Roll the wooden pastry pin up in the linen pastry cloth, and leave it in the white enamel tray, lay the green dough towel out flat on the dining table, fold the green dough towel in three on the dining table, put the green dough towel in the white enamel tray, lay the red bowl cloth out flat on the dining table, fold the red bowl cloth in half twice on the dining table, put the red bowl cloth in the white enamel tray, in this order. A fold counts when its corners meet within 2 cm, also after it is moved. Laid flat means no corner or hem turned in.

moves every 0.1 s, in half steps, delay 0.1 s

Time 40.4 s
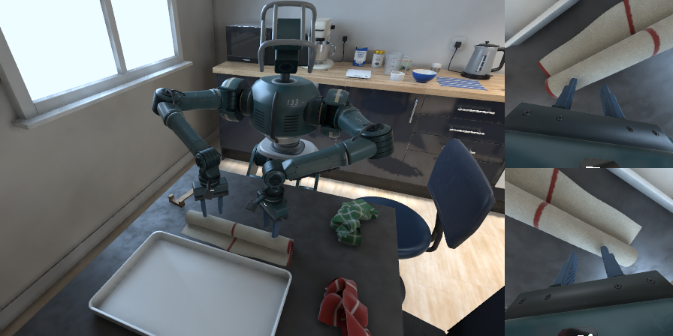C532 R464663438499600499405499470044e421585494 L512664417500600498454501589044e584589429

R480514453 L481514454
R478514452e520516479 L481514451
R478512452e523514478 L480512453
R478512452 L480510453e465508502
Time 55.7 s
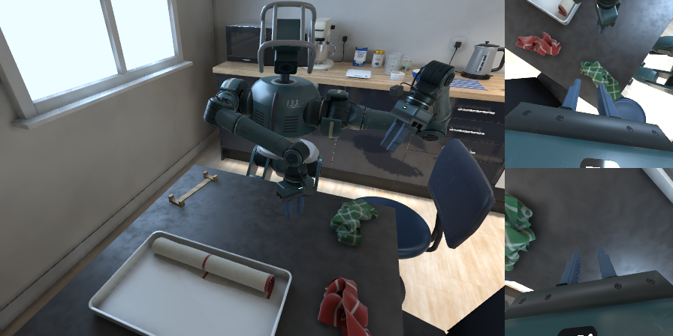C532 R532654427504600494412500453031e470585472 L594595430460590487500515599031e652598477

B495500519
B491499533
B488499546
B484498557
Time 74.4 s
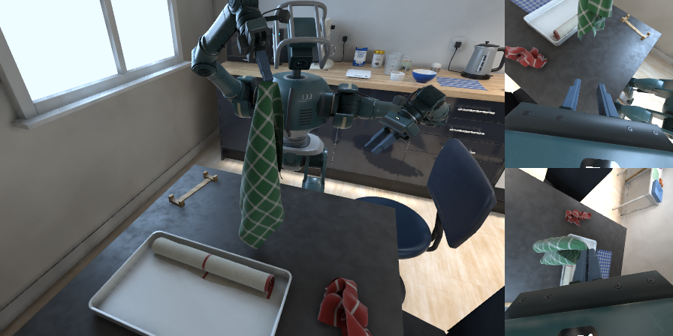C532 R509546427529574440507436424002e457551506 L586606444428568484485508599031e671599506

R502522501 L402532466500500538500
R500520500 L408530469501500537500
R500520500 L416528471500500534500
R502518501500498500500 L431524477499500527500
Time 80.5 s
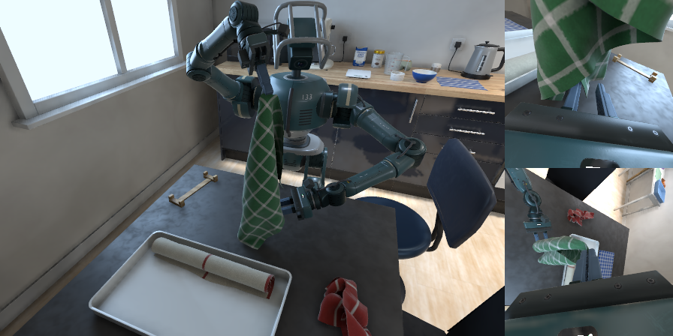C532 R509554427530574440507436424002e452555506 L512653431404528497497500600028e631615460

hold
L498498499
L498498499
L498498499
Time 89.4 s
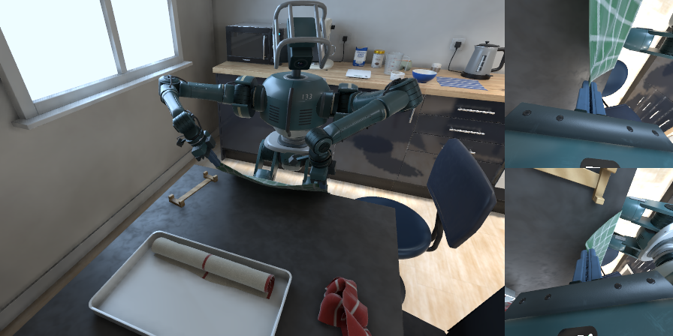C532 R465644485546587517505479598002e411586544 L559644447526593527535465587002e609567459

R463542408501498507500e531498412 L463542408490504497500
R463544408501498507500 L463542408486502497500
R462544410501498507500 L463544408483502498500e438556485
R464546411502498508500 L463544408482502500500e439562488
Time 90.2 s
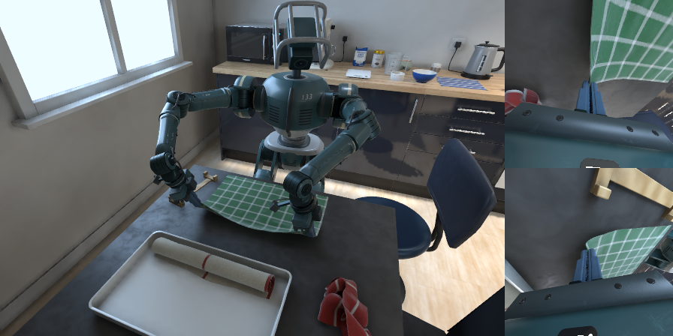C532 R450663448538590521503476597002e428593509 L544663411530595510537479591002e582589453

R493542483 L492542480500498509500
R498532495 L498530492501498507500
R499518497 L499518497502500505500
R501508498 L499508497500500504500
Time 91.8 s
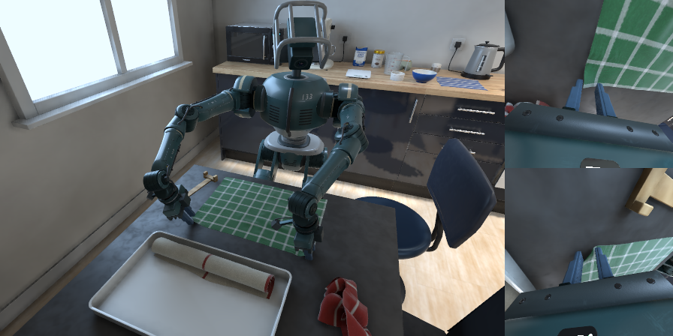C532 R445673441537591521503476597024e436602500 L543673401522597509537483591024e576600453

R472456489 L514458474
R479432493 L511436483
R485416499 L510418490500500500500
R492418502 L507418495
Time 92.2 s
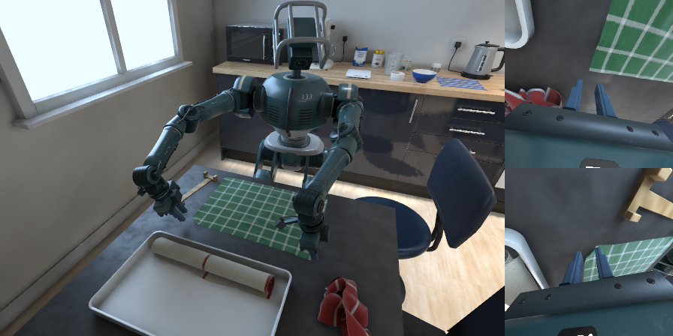C532 R439665439536591521503476597024e438600499 L546665396522597509537483591024e573599454

R497436501 L504436497
R500460500 L502460501
R500482500 L500482500
R500494500
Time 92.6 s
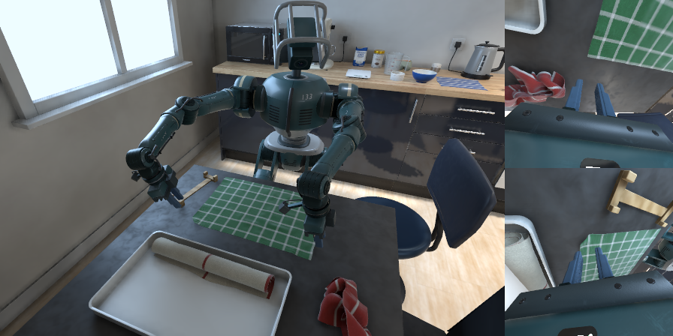C532 R437651439536591521504476597024e437593500 L547651396522597509537483591024e574593454

hold
hold
hold
hold
R504506502496494503476
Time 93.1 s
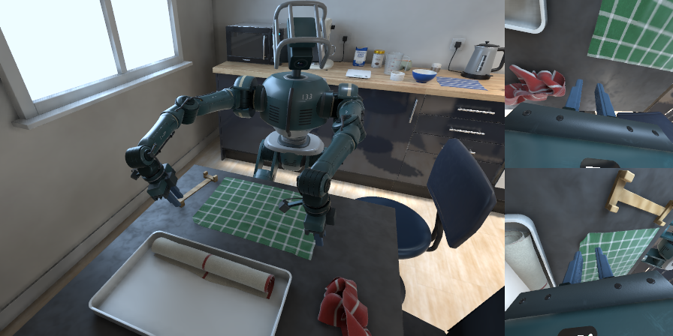C532 R437650439536591521503476597024e437593500 L547650395522597509537483591024e573592455

R511514506491488504500
R522524510484476509500
R534534513476464515500
R542542518474456520500e469472538
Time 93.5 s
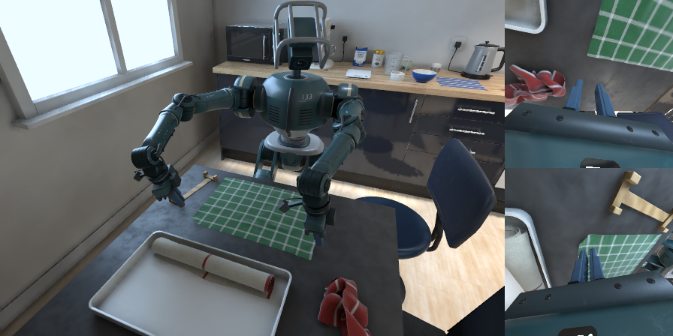C532 R440653441531593518496482598001e433591504 L547650395522597509537483591024e573592455

R546544520474452520500
R548546521477450522500
R547546518479452523500
R537544515485462519500
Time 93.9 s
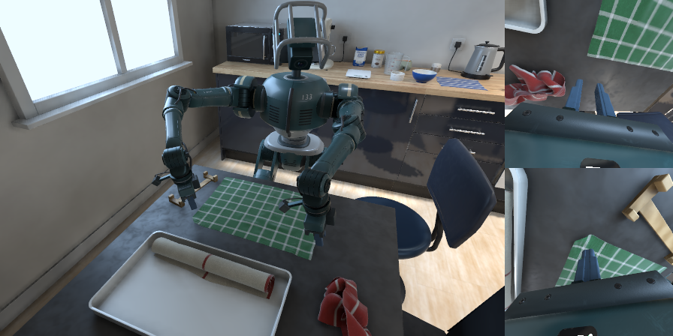C532 R449662445512599507464497593000e427586510 L547650395522597509537483591024e573593455

R526542511490472515500
R513538505495484509500 L500500500
R505534503
R502524501
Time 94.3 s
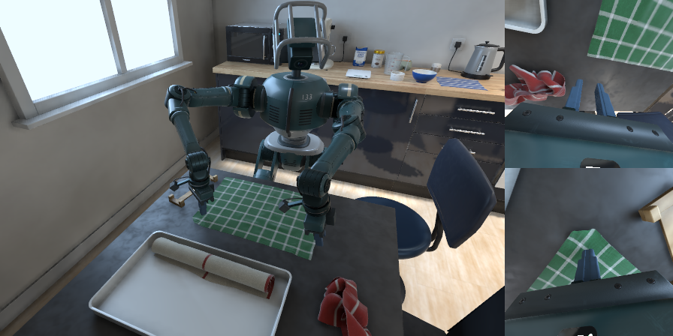C532 R455671447500600500445500584000e428586510 L547650395522597509537483591024e573592455

R500514500
R500506500
hold
hold
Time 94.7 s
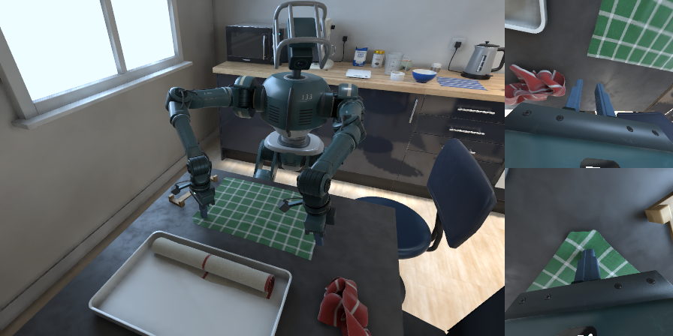C532 R455674447500600500445500583000e428588509 L547650396522597509537483591024e574592455

R502504501
R506504506
R513504509
R518504514
R521504516e496506503
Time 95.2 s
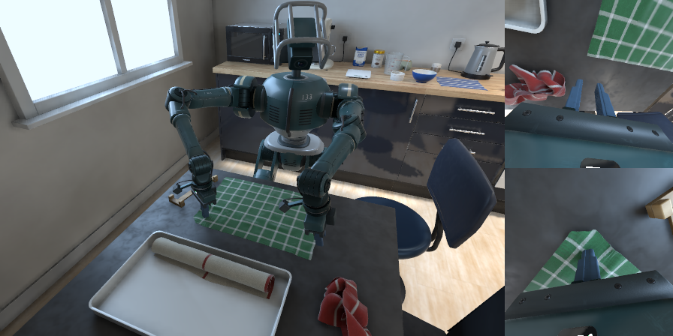C532 R457674448500600500445500584000e428588509 L547650395522597509537483591024e574592455

R523504517e493512505
R523504517
R521504516
R517504511
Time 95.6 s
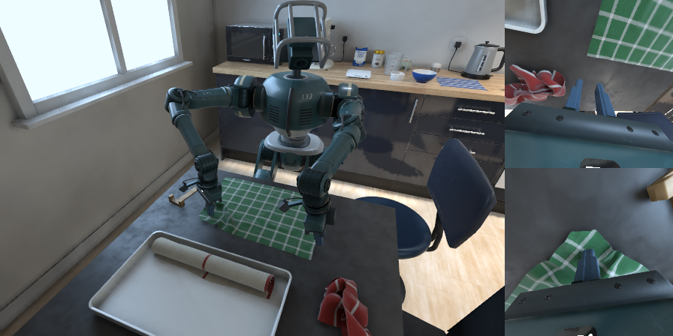C532 R461674451500600500445500583000e427589510 L547650396522597509537483591024e574592455

R510504507
R504504505
hold
hold
R495504497
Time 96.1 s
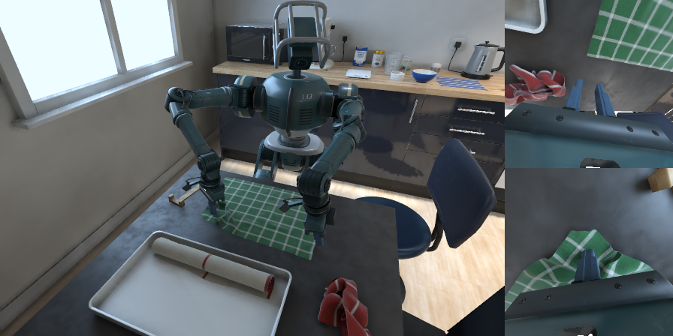C532 R463674452500600500445500583000e427588510 L547650396522597509537483591024e574592455

R486504492
R474504486
R465502481
R466498479
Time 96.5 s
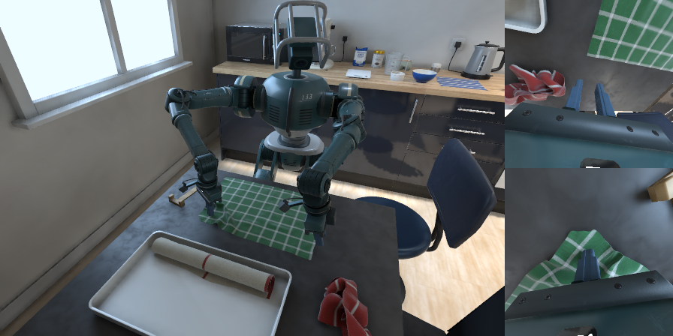C532 R459674450500600500445500583000e427589510 L547650396522597509537483591024e574592455

R469492481
R469484481
R466482479
R466492479
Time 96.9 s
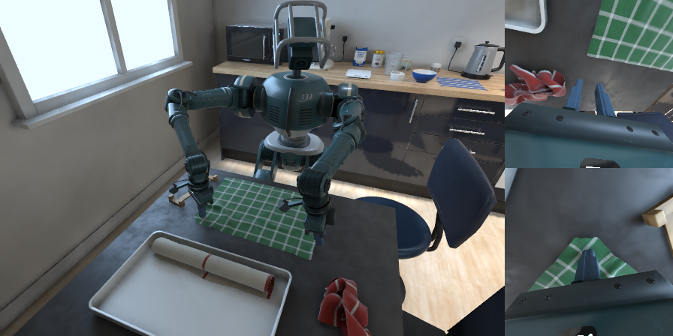C532 R453672446500600500445500583000e427590510 L547650395522597509537483591024e574592455

R471508482
R483516489
R494516494
R504510502
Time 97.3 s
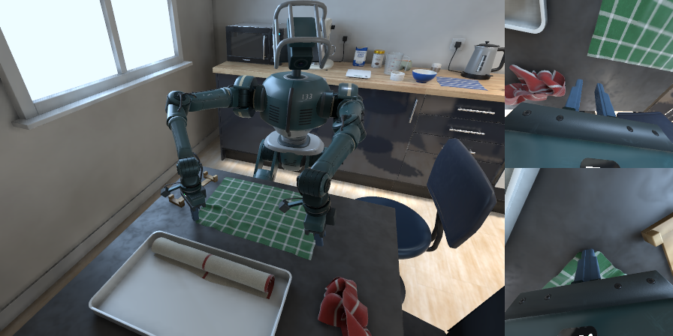C532 R448673442500600500445500583000e427591509 L547650395522597509537483591024e574592455

R508504506
R513504509
R518502514
R516502513
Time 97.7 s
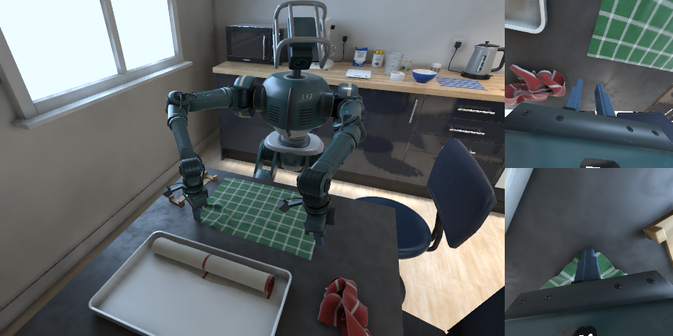C532 R450674444500600500445500583000e427591509 L547650395522597509537483591024e574592455

R513504509
hold
hold
hold
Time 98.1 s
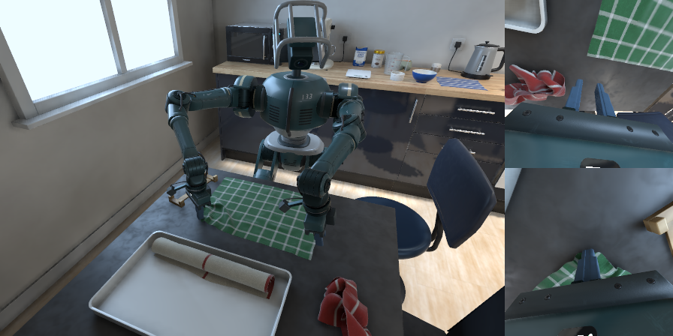C532 R452674445500600500445500584000e427591510 L547650396522597509537483591024e574592455

R495502497
R488502493
R479502489
R475502487
R478502486
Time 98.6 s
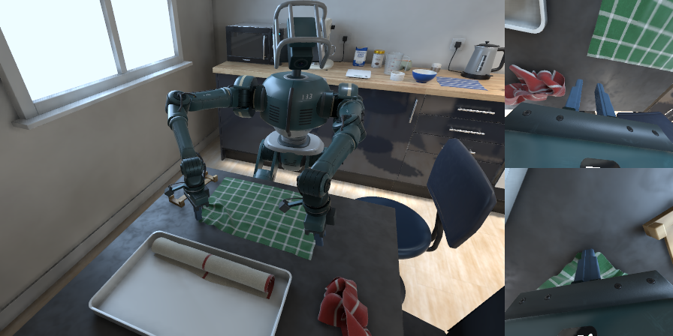C532 R450674444500600500445500583000e427591510 L547650396522597509537483591024e574592455

R483502489 L499500502500500500508
R489494494 L491500509
R496482498 L479500518
R500464500498498499500 L460500537
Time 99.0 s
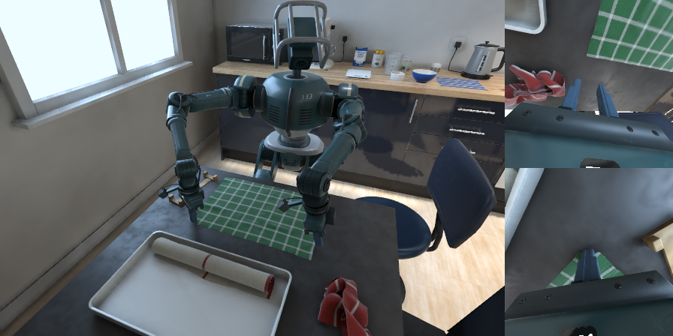C532 R446674442500600500445500583000e428592509 L546650396522597509537483591032e574591454

R500450504497494496520 L442502553501500503500
R497452510495482493500 L429504562501498507500
R496462516495468488500 L422508561502498513500
R494476524491454484500 L418510556504498518500e491490504
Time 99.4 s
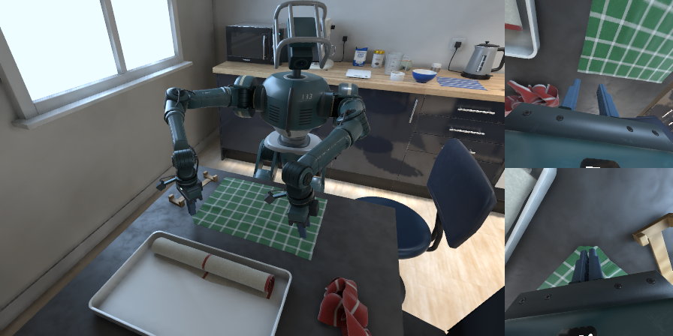C532 R446665443503600498440503580008e425589513 L535651406520597509537484591032e576587455

R492486528486444479500 L416512555505500521500e491496504
R492492532482440479500 L418512552504498522500e490500502
R492492532479440480500 L416514551504498522500e489504503
R493492530476442481500 L417514549504498522500
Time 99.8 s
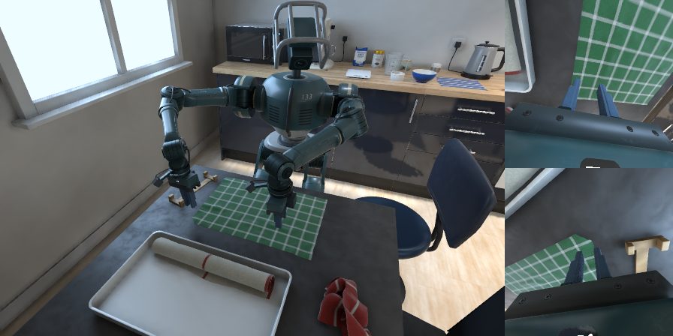C532 R444661448518598493416519552020e418591523 L518653418507599512538486591032e574586455

R492492532474442481500 L415514552505498525500
R492492532471442482500e478516558 L418516552505498525500
R492492532469442486500 L419514550504498522500
R493492530466444487500 L416514551504498522500
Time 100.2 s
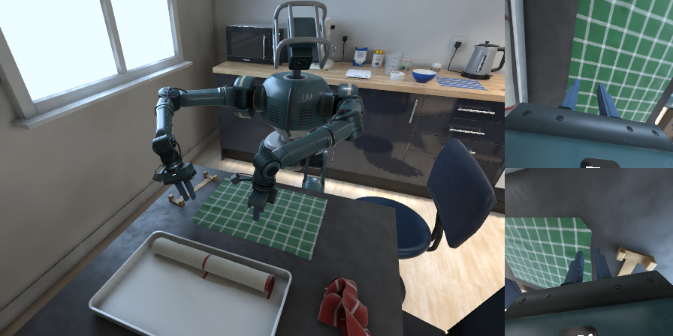C532 R443659455535592485407537509020e412595536 L501656428490598515538490592032e571588456

R492492532465446486500 L417514549504498522500
R492492532462446487500 L418514552504498522500
R492492532458448489500 L418514552504498522500
R493492530456450490500 L418514552503498524500
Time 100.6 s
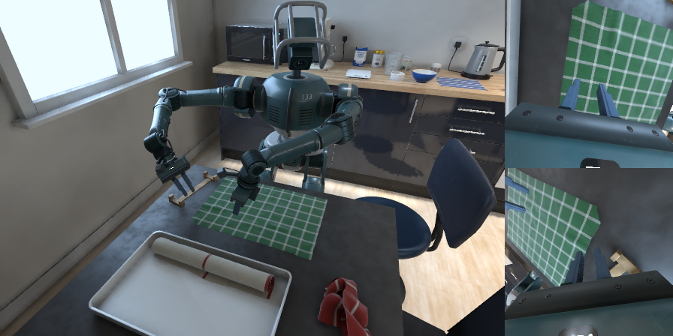C532 R441657461551584479417542463020e410599546 L484659439474595518538493592032e566592457

R492492532454452489500 L417514549503498524500
R492492532453454491500 L419512550504500522500e462524516
R492492532450458492500 L419512550504500522500e463524519
R493492530452462493500e498506521 L423514547504498522500e465526520
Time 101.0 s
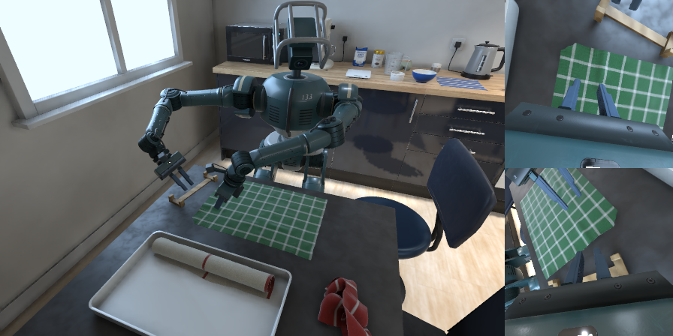C532 R440655468565571474439528426020e409602556 L466662450459589520538497592032e560598460

R493494526455466494500 L432514543505498521500
R495494518465476497500 L448508529503498515500
R496498512478486499500 L470504518
R499498506489492499500 L484502509500500504500
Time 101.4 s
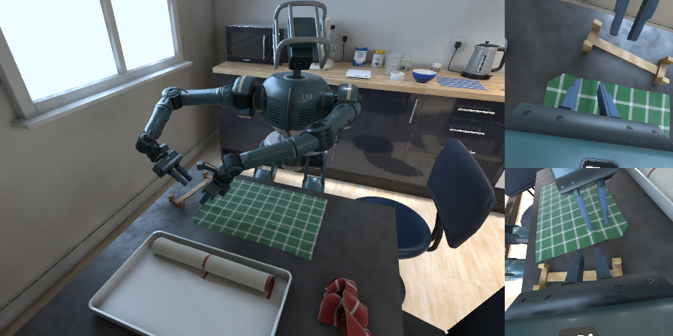C532 R438654473575559470459504409020e409603562 L453664458447582522538500593032e553603464

hold
L500500500
hold
hold
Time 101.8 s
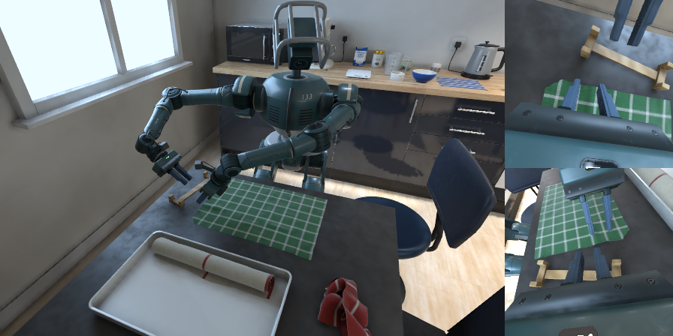C532 R438654474576557469463500407020e409603562 L450664460445581522538500593032e552604465

L502508501
L501516503
L502526505
L502532505
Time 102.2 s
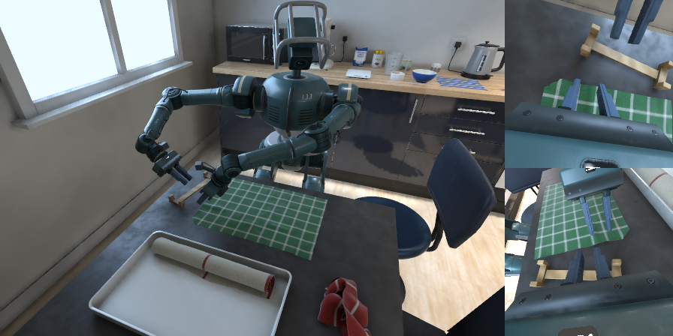C532 R438654474576557469463500407020e409603562 L451666460445581522538500593032e552605465

L503536504
L500532500
L500522500
L500512500
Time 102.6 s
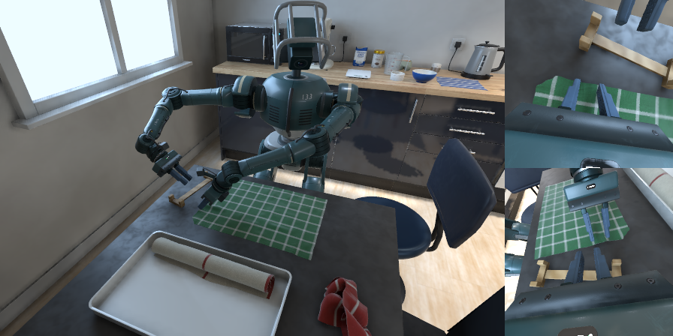C532 R438654474576557469463500407020e409603562 L451673461445581522538500593032e552609466

hold
hold
L503502504500500500490
L504504509500500500490
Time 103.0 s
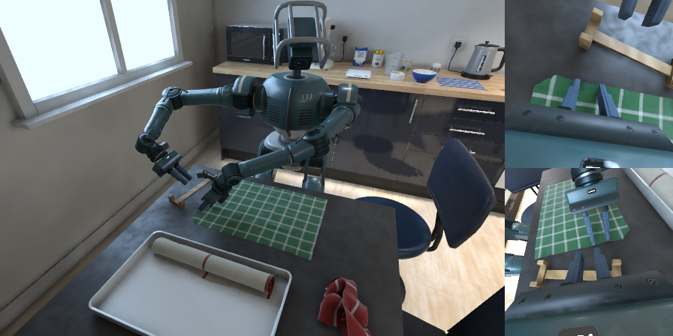C532 R438654474576557469463500407020e409603562 L451674461445581522538500593032e551610466

L505504512500500500490
L505502512501500498490
L505502512501500498490
L503502511500500500494
